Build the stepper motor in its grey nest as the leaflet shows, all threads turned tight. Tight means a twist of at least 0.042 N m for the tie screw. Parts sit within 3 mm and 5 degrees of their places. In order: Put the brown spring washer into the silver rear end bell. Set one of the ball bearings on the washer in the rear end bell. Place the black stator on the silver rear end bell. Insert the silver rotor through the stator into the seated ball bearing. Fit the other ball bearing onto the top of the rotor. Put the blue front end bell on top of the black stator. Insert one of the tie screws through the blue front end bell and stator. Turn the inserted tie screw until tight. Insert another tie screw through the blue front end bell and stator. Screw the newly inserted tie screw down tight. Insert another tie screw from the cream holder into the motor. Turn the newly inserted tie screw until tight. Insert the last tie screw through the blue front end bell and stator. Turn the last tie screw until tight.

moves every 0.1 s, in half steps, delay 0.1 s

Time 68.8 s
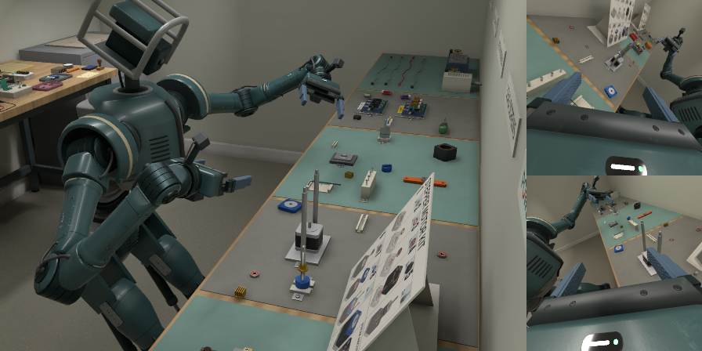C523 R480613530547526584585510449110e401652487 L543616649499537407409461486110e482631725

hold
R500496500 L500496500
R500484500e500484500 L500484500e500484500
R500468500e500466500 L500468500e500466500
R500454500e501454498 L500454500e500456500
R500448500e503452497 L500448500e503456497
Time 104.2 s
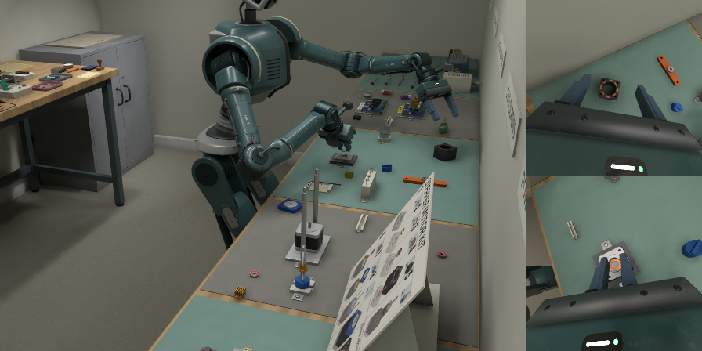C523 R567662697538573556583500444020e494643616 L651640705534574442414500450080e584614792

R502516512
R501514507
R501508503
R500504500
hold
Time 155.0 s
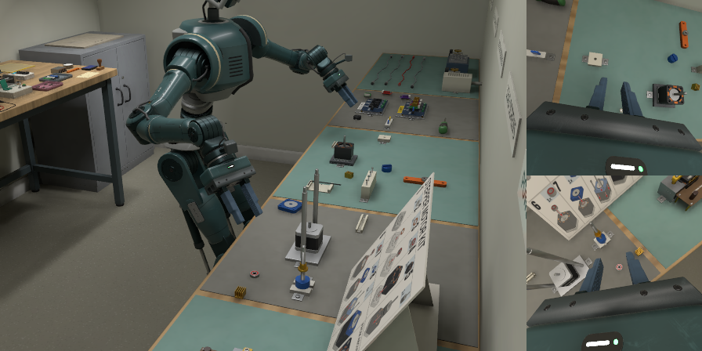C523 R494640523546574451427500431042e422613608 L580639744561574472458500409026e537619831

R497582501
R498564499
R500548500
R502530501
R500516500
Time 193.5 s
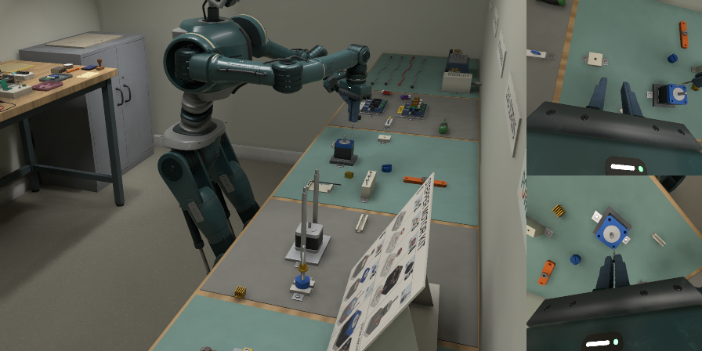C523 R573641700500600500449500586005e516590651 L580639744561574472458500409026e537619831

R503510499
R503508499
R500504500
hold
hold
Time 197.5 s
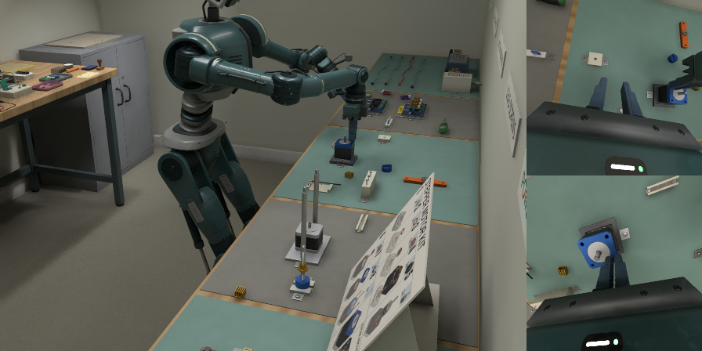C523 R573657700500600499549500587005e516599652 L580639744561574472458500409026e537619831

R501500498498614499500
R499500497498616499500e499514502
R499500497498616499500
R499500497500614500500
R499500497500614500500
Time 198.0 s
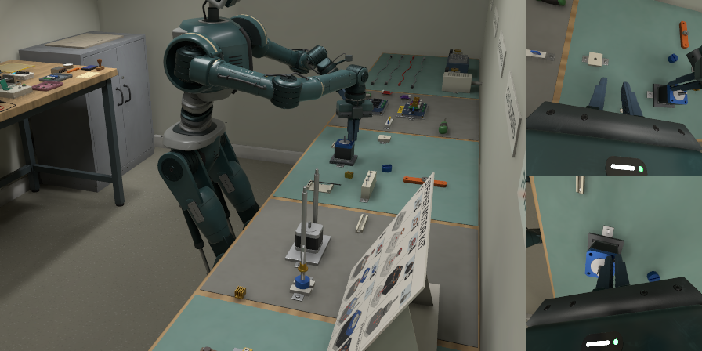C523 R573657700501600499600499502005e516602652 L580639744561574472458500409026e537619831

R499500497498614499500
R499500497497614501500
R499500497499614502500
R496500498500614500500
R496500498498614499500
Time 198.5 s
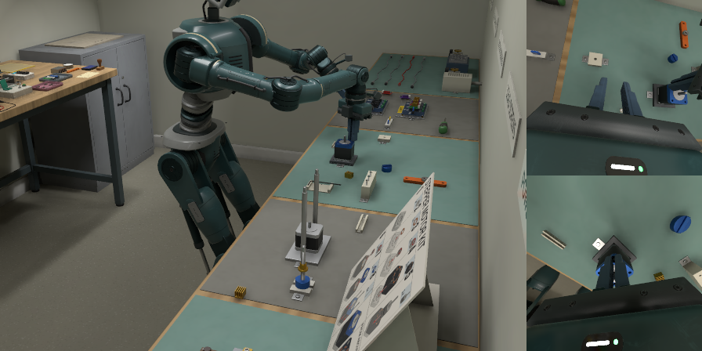C523 R574657700501600500552499415005e515604652 L580639744561574472458500409026e537619831

R499500497497614501500e498516506
R498502499499614502500
R498500499500616500500
R496500498500614500500
R496500498499614502500
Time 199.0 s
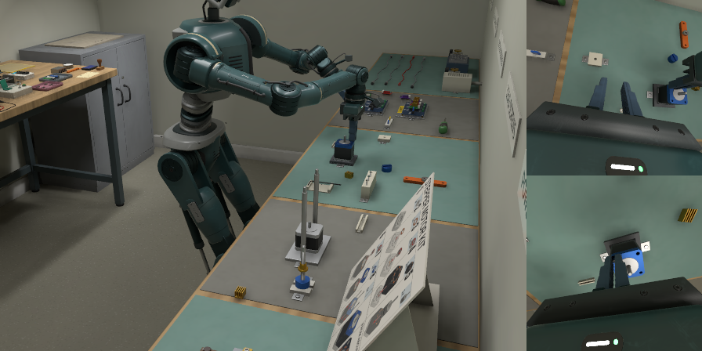C523 R574657700501600499453500412005e515607653 L580639744561574472458500409026e537619831

R498500499499614502500
R498500499499614502500
R498500499500614500500
R498500499498614499500e496520509
R498500499497614501500
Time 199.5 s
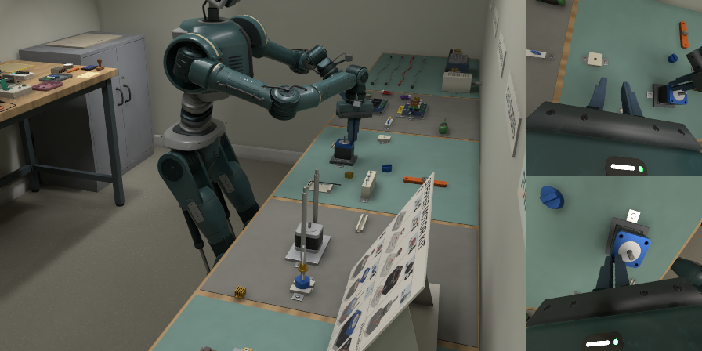C523 R573657700501600500400501495005e514611654 L580639744561574472458500409026e537619831

R498502499499608502500
R498500499500568500500
R499500497500526500510
R499500497500504500508
hold
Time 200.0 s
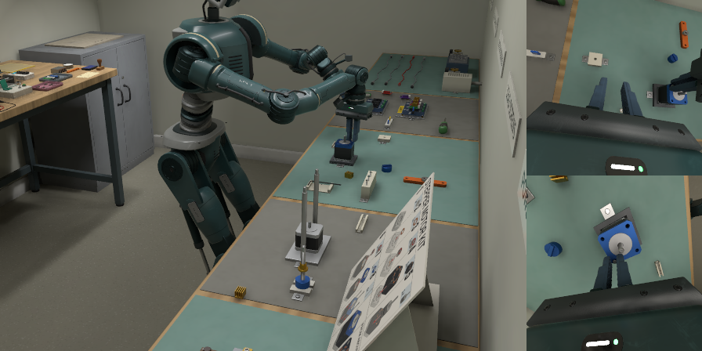C523 R573657699501600499416501554013e513614656 L580639744561574472458500409026e537619831

hold
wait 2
R499498502500500500504
R499496502
R500496500
hold
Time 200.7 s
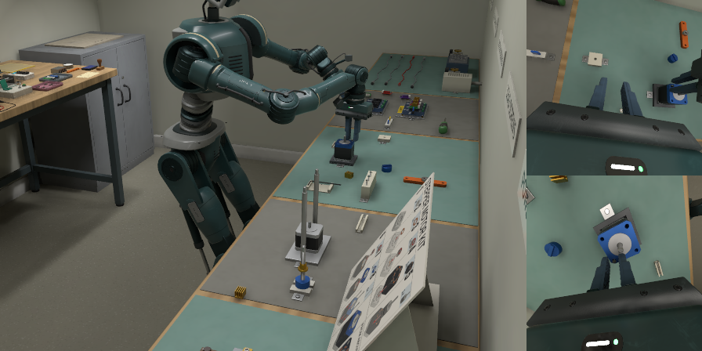C523 R573656700501600499416501554017e513614656 L580639744561574472458501409026e537619831

hold
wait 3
R502500501e503490497
R501498503e507472490
Re508456482
Re508448482
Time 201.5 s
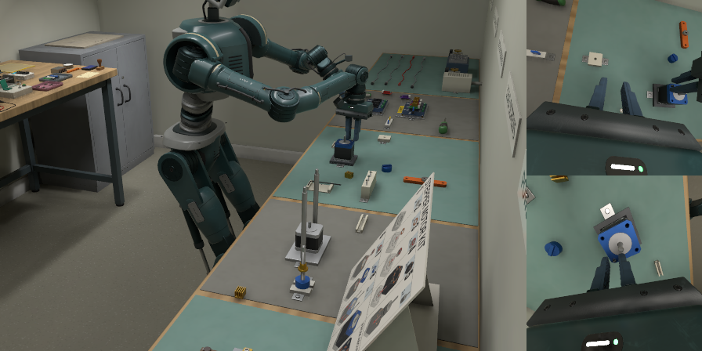C523 R573656700501600499416501554017e514611655 L580639744561574472458501409026e537619831

Re508448486
Re506446487
R502500501e507446494
R501498503e505446498
Re506452502
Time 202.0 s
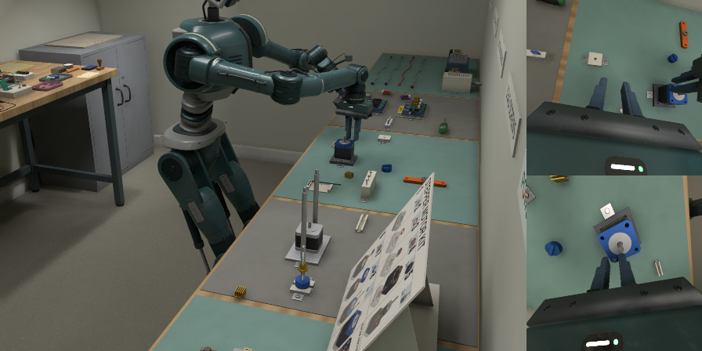C523 R573656699500600499416501554017e516597651 L580639744561574472458501409026e537619831

hold
hold
hold
hold
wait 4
R501498498500500500496
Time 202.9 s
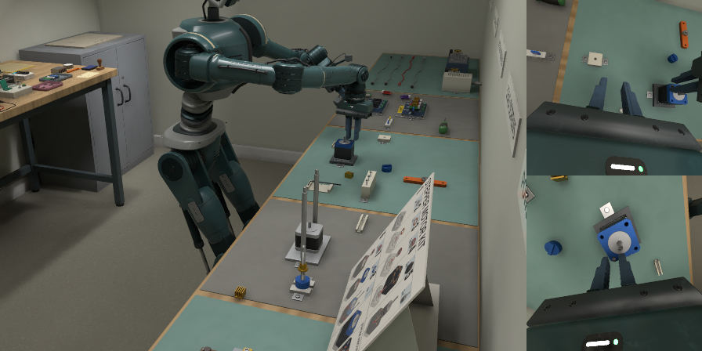C523 R573656700500600499416501554017e517591652 L580639744561574472458500409026e537619831

R501498498501492498500
R501498498501456498500
R500498500500414500500
R499500502500394500500
R499500502500390500500
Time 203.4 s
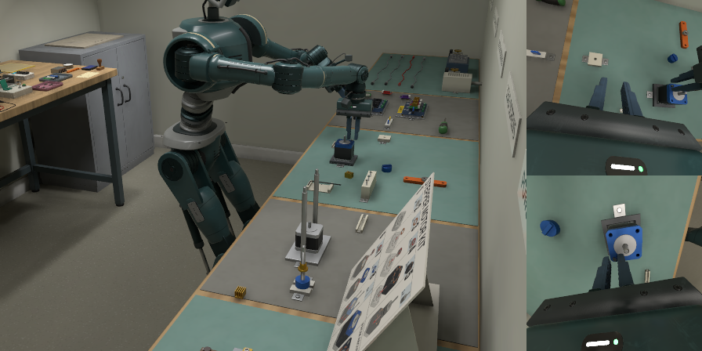C523 R573655699501600500401501516013e517591651 L580639744561574472458501409026e537619831

R500500500500390500500
R500500500500390500500
R500500500500388500500
R500500500500388500500
R500500500500390500500
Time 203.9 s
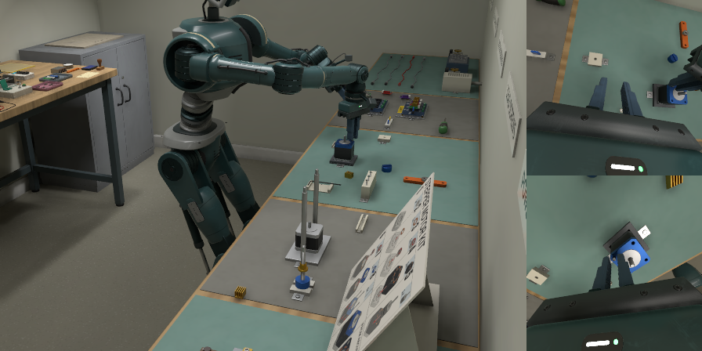C523 R573656699501600500434500425013e517591651 L580639744561574472458501409026e537619831

R500500500500390500500
R500500500500388500500
R500500500500390500500
R500500500500390500500
R500500500500390500500
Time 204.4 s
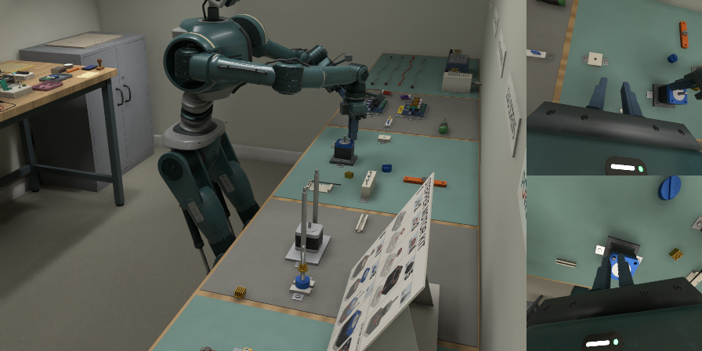C523 R573655699501600499527499404013e517591651 L580639744561574472458500409026e537619831

R500500500500388500500
R500500500500388500500
R500500500500390500500
R500500500500390500500
R500500500500390500500
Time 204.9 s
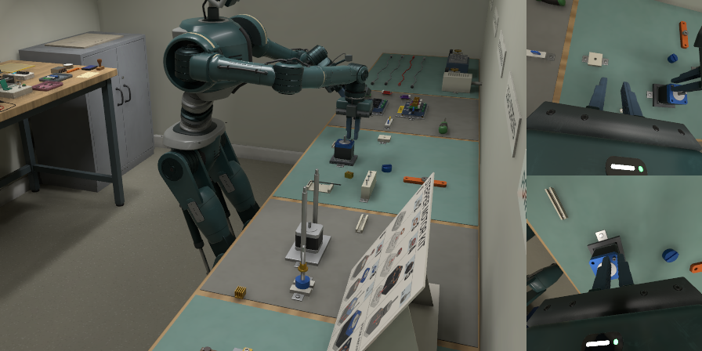C523 R573655699501600499596499472013e517591651 L580639744561574472458500409026e537619831

R500500500500390500500
R500500500500388500500
R500500500500388500500
R500500500500390500500
R500500500500390500500
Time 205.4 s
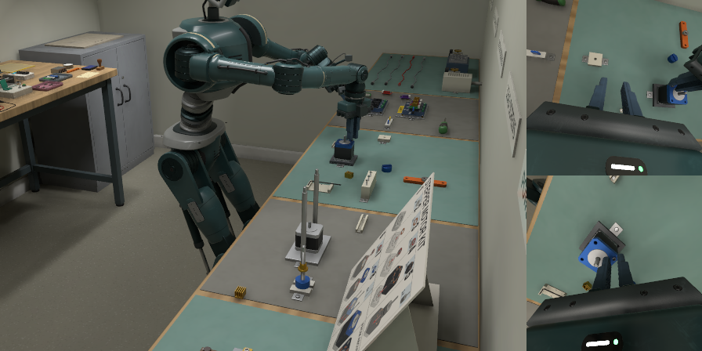C523 R573655699501600499575500566013e517591651 L580639744561574472458500409026e537619831

R500500500499390502500
R500500500499396502500
R500502500500434500500
R500506500500474500500
R500508500
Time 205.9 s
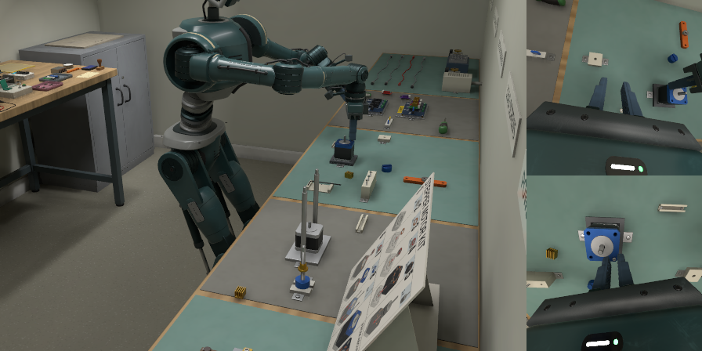C523 R573656699501600499506501600013e517592651 L580639744561574472458500409026e537619831

R502508501
R500508500
R500506500
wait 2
R500500500
R498496499500496500500
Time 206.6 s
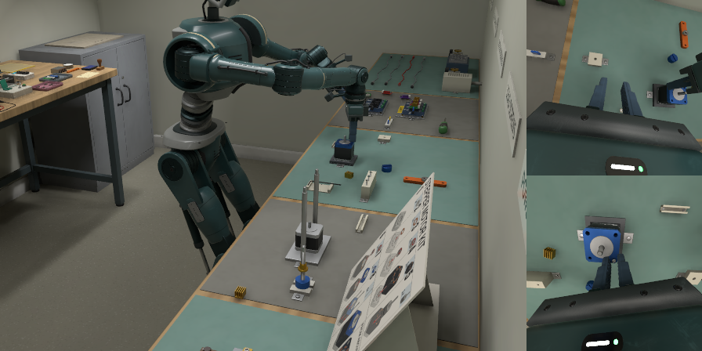C523 R573657700501600499505501600013e517592652 L580639744561574472458501409026e537619831

R500494500500468500500
R501496498500436500500
R500500500500420500500
R500500500500424500500
R500500500500452500500
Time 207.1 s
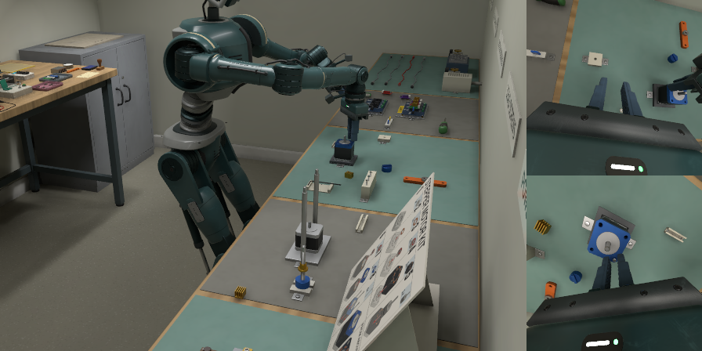C523 R573656699501600499461501592013e517592651 L580639744561574472458500409026e537619831

R500502500500480500500
hold
hold
R500500500500502500487
hold
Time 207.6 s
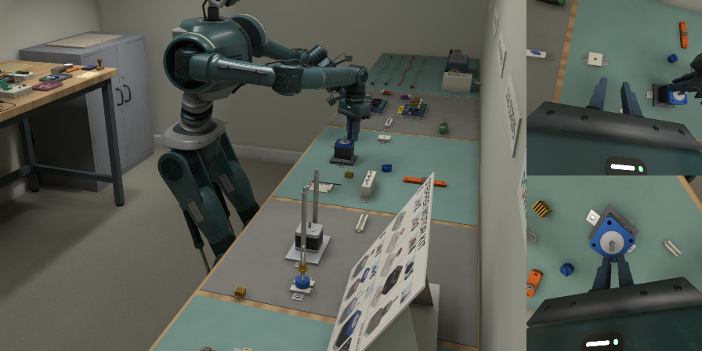C523 R573657699501600499448501585013e517592651 L580639744561574472458500409026e537619831

hold
hold
R500500500500508500500
R500500500500546500500
R500500500500588500500
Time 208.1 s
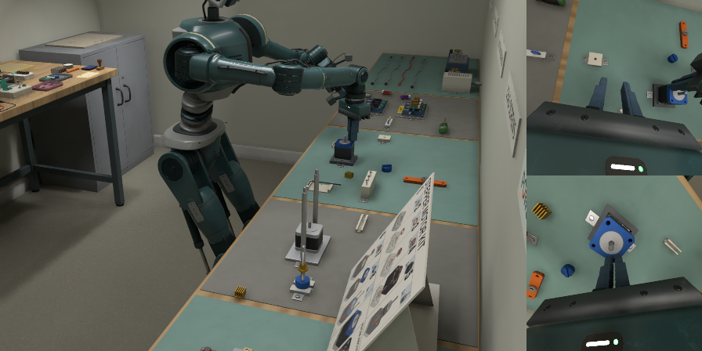C523 R573657699501600499453501588005e517592651 L580639744561574472458500409026e537619831

R500500500500610500500
R500500500500612500500
R500500500500614500500
R500500500500614500500
R500500500500614500500
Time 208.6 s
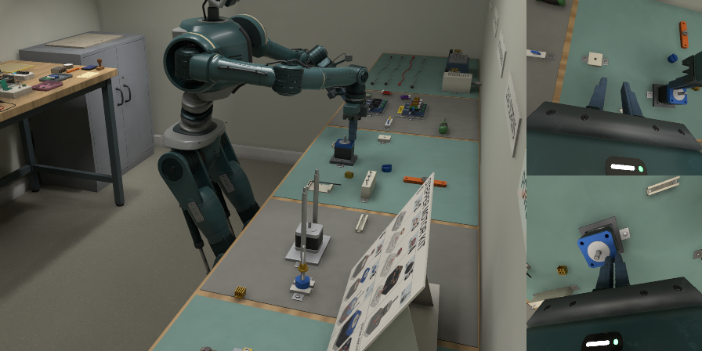C523 R573657700501600499548501588005e517592652 L580639744561574472458500409026e537619831

R500500500501614498500e501494498
R500500500501614498500
R500500500500614500500
R500500500500616500500
R500500500500616500500
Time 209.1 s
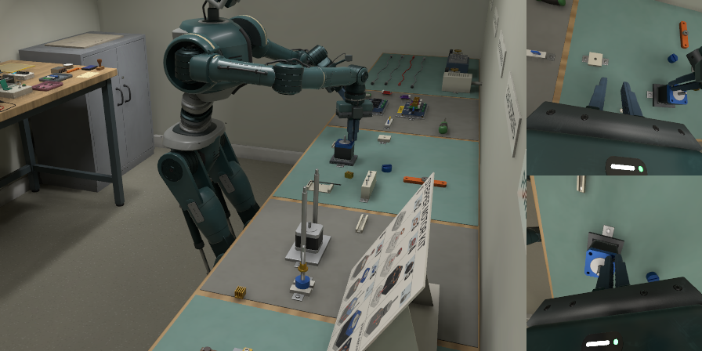C523 R573657700501600499600499503005e517592651 L580639744561574472458501409026e537619831

R500500500500614500500
R500500500500614500500
R500500500500614500500
R500500500500614500500
R500500500500614500500
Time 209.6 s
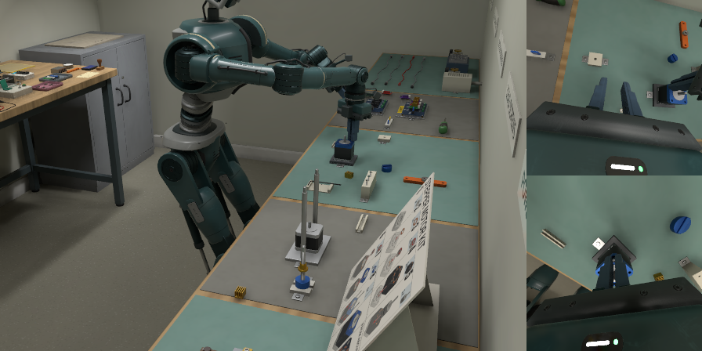C523 R573657699501600499554499416005e517592651 L580639744561574472458500409026e537619831

R500500500500614500500
R500500500500614500500
R500500500500616500500
R500500500500616500500
R500500500500614500500
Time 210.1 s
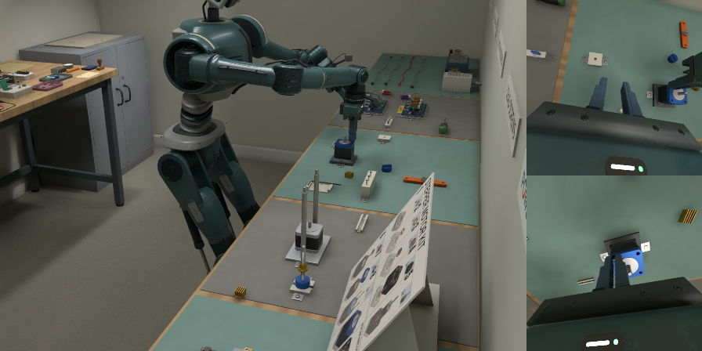C523 R573657699501600500454500411005e517592651 L580639744561574472458500409026e537619831

R500500500500614500500
R500500500500614500500
R500500500500614500500
R500498500500614500500
R500498500500616500500
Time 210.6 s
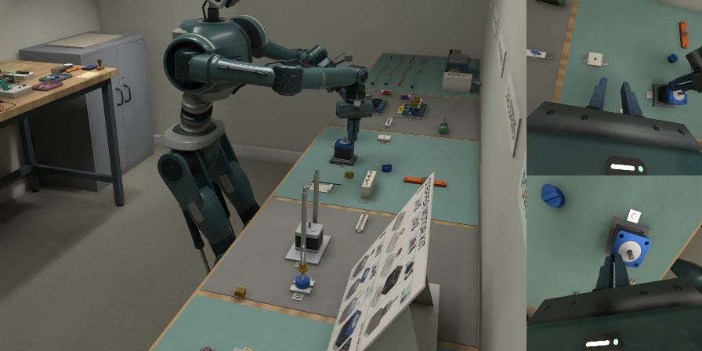C523 R573657699501600500400501494005e517592651 L580639744561574472458500409026e537619831

R500498500500608500500
R500498500500568500500
R500498500500526500510
R500498500500504500508
hold
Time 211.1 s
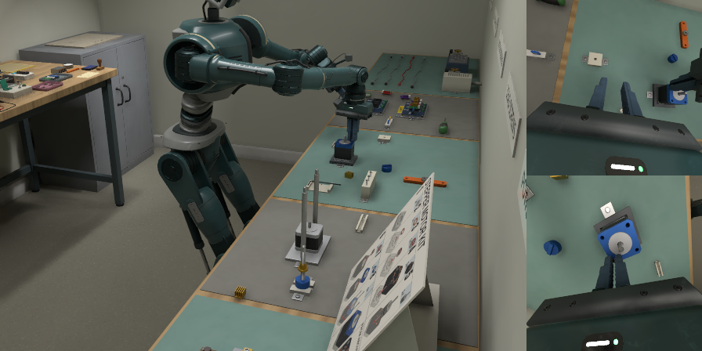C523 R573657699501600500415501553010e517592651 L580639744561574472458500409026e537619831

hold
hold
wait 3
R500498500500492500500
R500498500500454500500
R500498500500412500500
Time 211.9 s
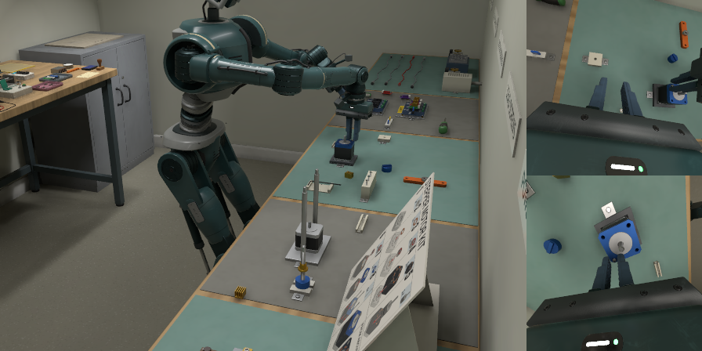C523 R573656699501600499412501548013e517592651 L580639744561574472458501409026e537619831

R500500500500392500500
R500500500500386500500
R500500500500386500500
R500500500500386500500
R500500500500386500500
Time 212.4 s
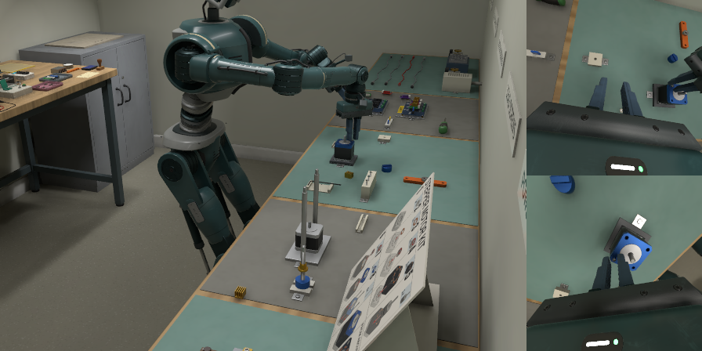C523 R573656699501600500411500454013e517592651 L580639744561574472458501409026e537619831

R500500500500384500500
R500500500500386500500
R500500500500386500500
R500500500500386500500
R500500500500386500500
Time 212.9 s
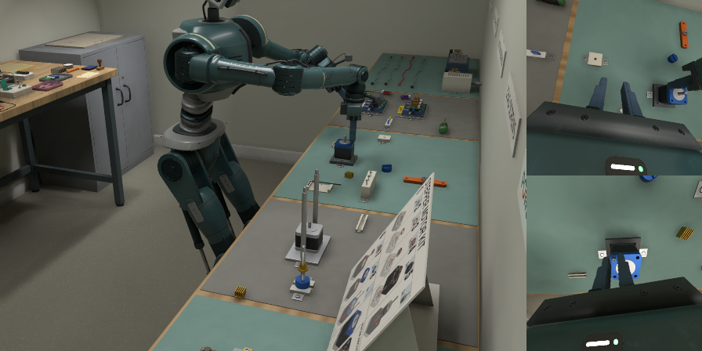C523 R573656699501600499495499400013e517592651 L580639744561574472458500409026e537619831

R500500500500384500500
R500500500500384500500
R500500500500386500500
R500500500500386500500
R500500500500386500500
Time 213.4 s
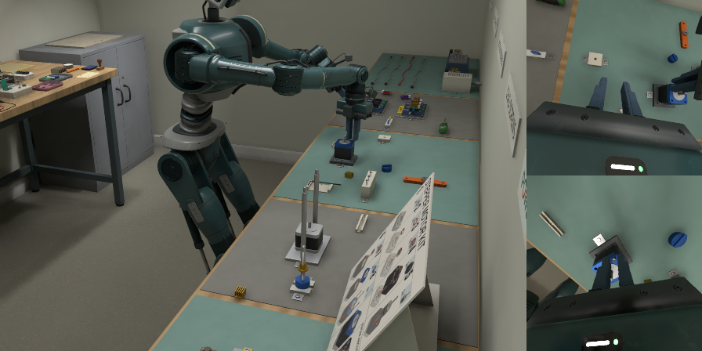C523 R573656699501600499584499446013e517592651 L580639744561574472458501409026e537619831

R500500500500386500500
R500500500500386500500
R500500500500386500500
R500500500500386500500
R500500500500386500500
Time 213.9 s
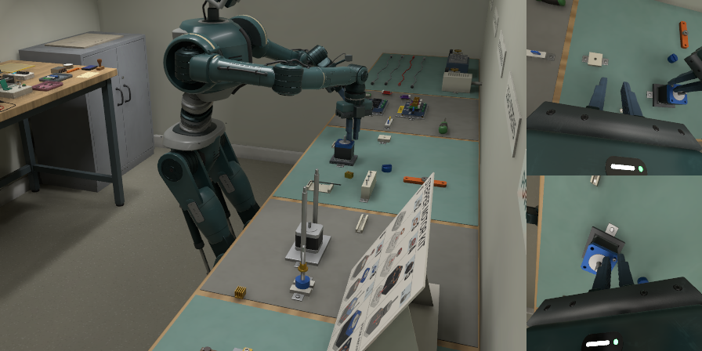C523 R573656700501600499590499544013e517592651 L580639744561574472458500409026e537619831

R500500500500386500500
R500500500500386500500
R500500500499386502500
R500500500499384502500
R500500500500386500500
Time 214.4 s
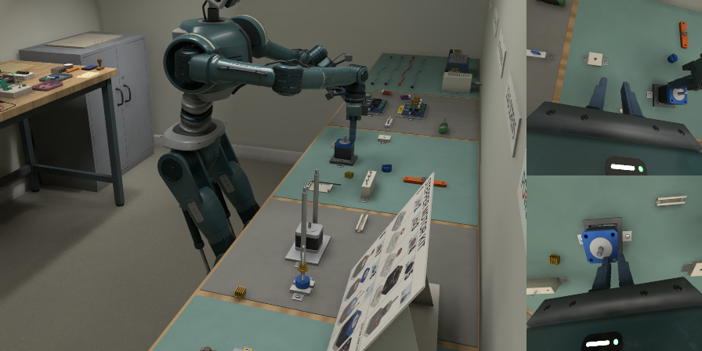C523 R573656699501600499507501600013e517592651 L580639744561574472458501409026e537619831

R500502500500394500500
R500504500500432500500
R500504500500474500500
hold
R500502500500500500500
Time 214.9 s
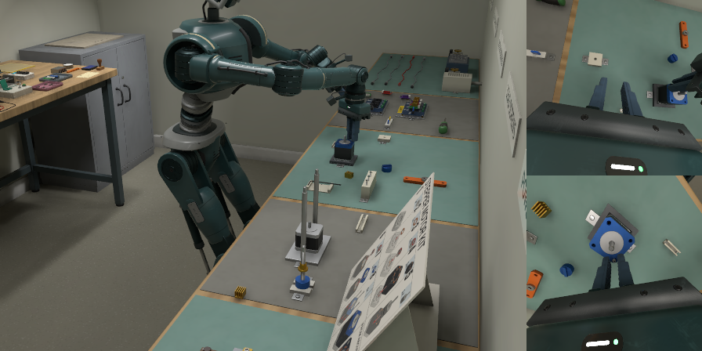C523 R573657699501600499448501585013e517593651 L580639744561574472458500409026e537619831

hold
hold
hold
R500498500500500500487
hold
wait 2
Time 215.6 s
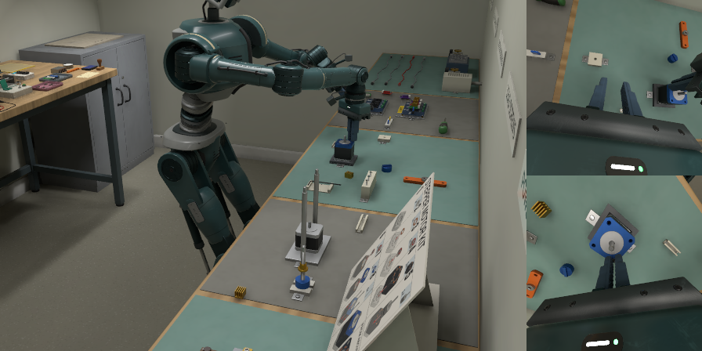C523 R573657699501600499448501585005e517593651 L580639744561574472458501409026e537619831

R500500500500508500500
R500500500500546500500
R500500500500588500500
R500500500500610500500e500492500
R500500500500614500500
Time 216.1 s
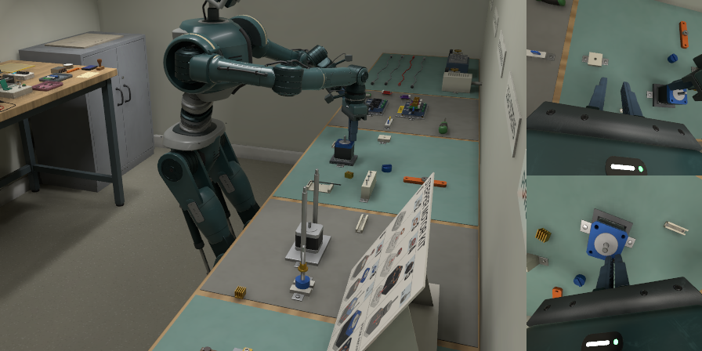C523 R573657699501600499488501599005e517593651 L580639744561574472458500409026e537619831

R500500500500614500500
R500500500500614500500
R500500500500614500500
R500500500500614500500
R500500500500614500500
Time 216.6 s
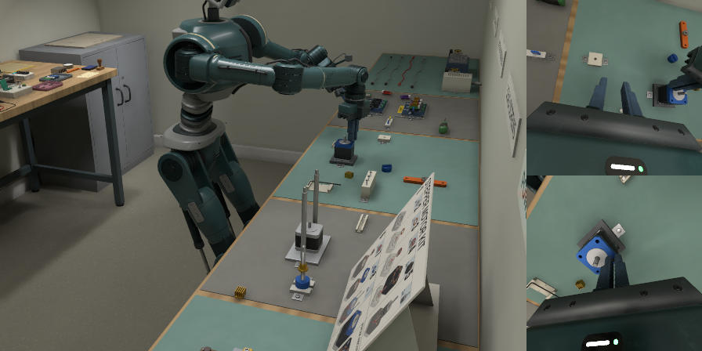C523 R573657699501600499579500561005e517592651 L580639744561574472458500409026e537619831

R500500500500614500500
R500500500500614500500
R500500500500616500500
R500500500500614500500
R500500500500614500500
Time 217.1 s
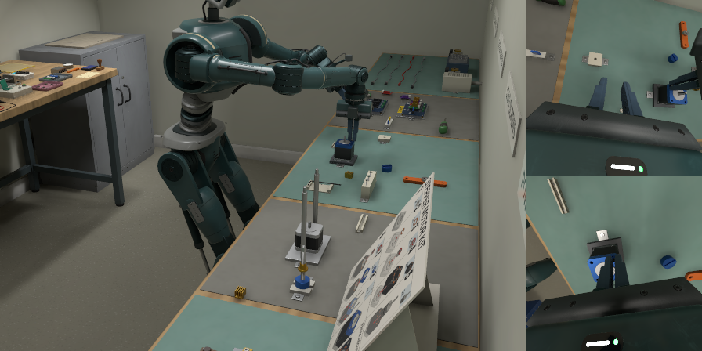C523 R573657700501600500593499463005e517592651 L580639744561574472458501409026e537619831

R500500500500614500500
R500500500500614500500
R500500500500614500500
R500500500500614500500
R500500500500616500500
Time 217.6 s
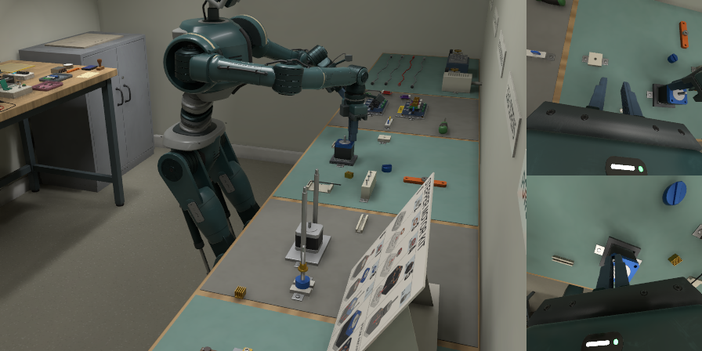C523 R573657700501600500515499401005e517592651 L580639744561574472458501409026e537619831

R500500500500616500500
R500500500500614500500
R500500500500614500500
R500500500500614500500
R500500500500614500500
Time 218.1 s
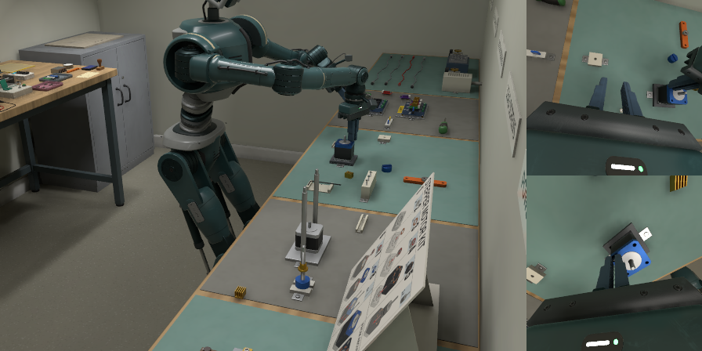C523 R573657699501600499422500437005e517592651 L580639744561574472458500409026e537619831

R500500500500614500500
R500500500500614500500
R500500500500614500500
R500500500500608500500
R500498500500568500500
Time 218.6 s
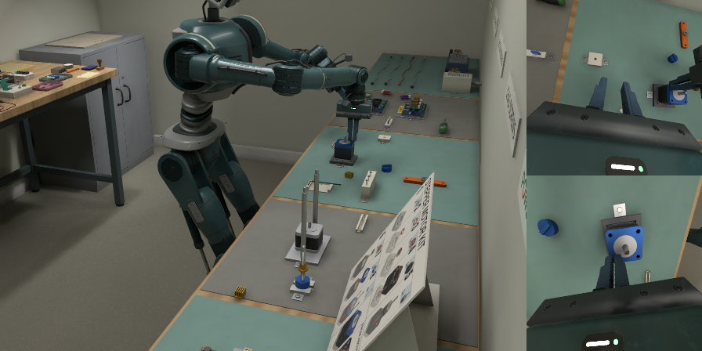C523 R573657699501600499406501534005e517592651 L580639744561574472458500409026e537619831

R500498500500526500510
R500498500500504500508
hold
hold
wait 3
R500498500500492500500
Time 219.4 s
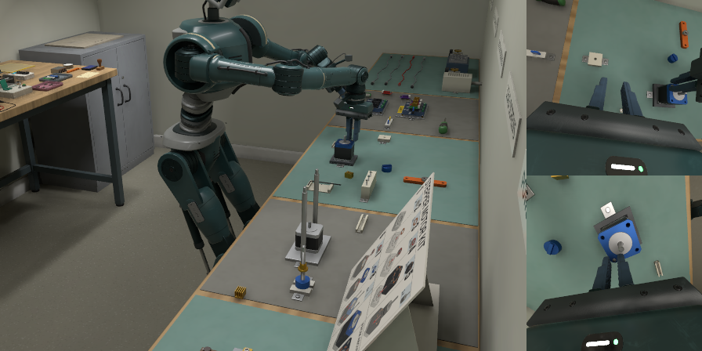C523 R573657699501600499415501553013e517592651 L580639744561574472458500409026e537619831

R500498500500454500500
R500498500500412500500
R500500500500390500500
R500500500500386500500
R500500500500386500500
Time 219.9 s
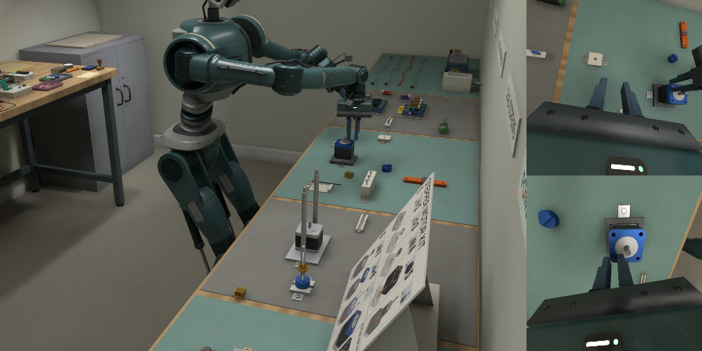C523 R573656699501600499400501503013e517592651 L580639744561574472458500409026e537619831

R500500500500386500500
R500500500500386500500
R500500500500386500500
R500500500500386500500
R500500500500386500500
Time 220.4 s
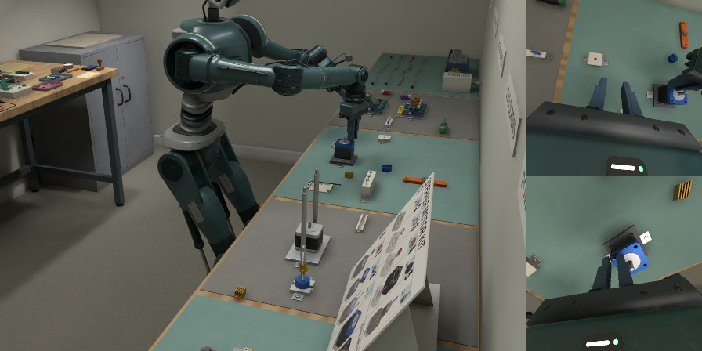C523 R573656699501600499446500416013e517592651 L580639744561574472458501409026e537619831

R500500500500386500500
R500500500500386500500
R500500500500386500500
R500500500500384500500
R500500500500384500500
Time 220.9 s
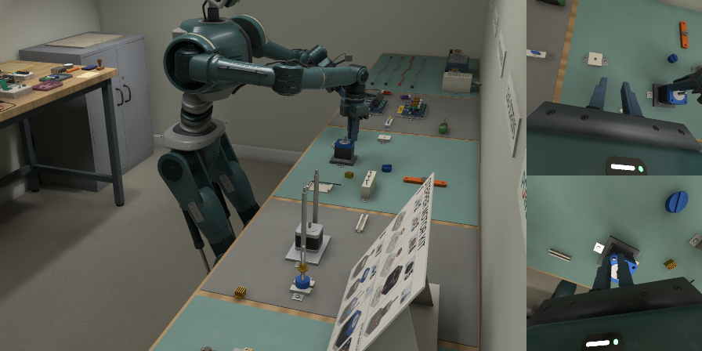C523 R573656699501600499545499411013e517592651 L580639744561574472458501409026e537619831

R500500500500386500500
R500500500500386500500
R500500500500386500500
R500500500500386500500
R500500500500386500500
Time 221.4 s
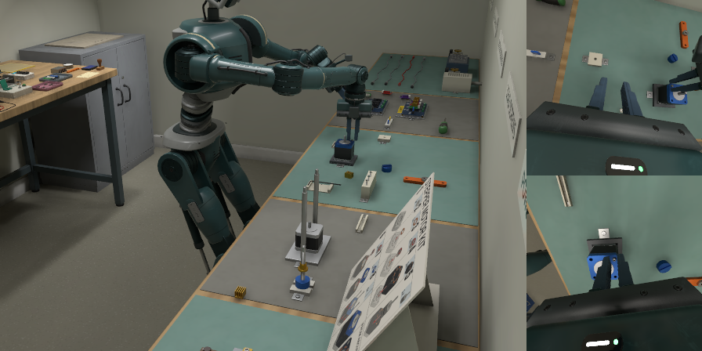C523 R573656699501600499600499494013e517592651 L580639744561574472458500409026e537619831

R500500500500386500500
R500500500500386500500
R500500500500386500500
R500500500500386500500
R500500500499384502500
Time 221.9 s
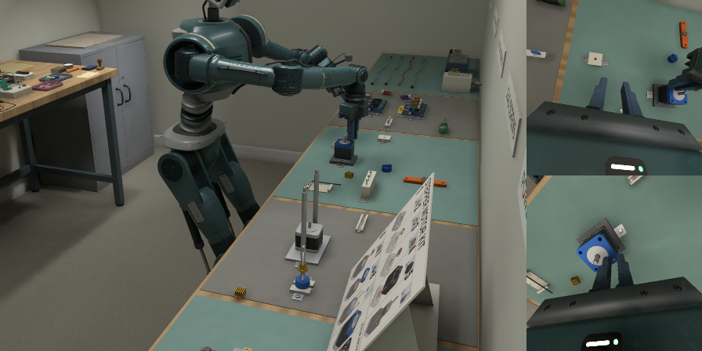C523 R573656699501600499556500583013e516592651 L580639744561574472458500409026e537619831

R500500500499386502500
R500500500500386500500
R500502500500392500500
R500504500500432500500
R500504500500474500500
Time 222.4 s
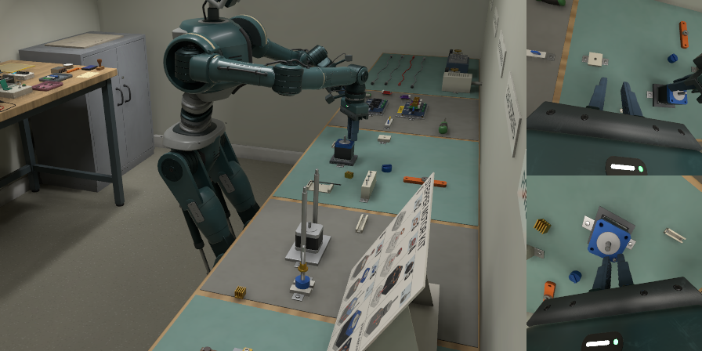C523 R573656699501600499458501591013e517592651 L580639744561574472458501409026e537619831

hold
R500502500
hold
hold
hold
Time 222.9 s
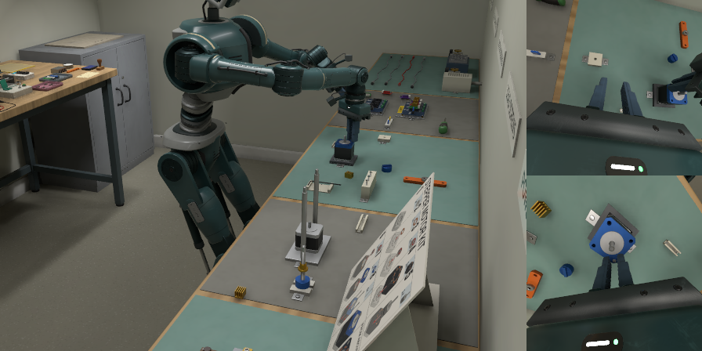C523 R573657699501600499448501585013e517593651 L580639744561574472458500409026e537619831

R500498500500500500487
hold
hold
hold
R500500500500508500500
R500500500500546500500
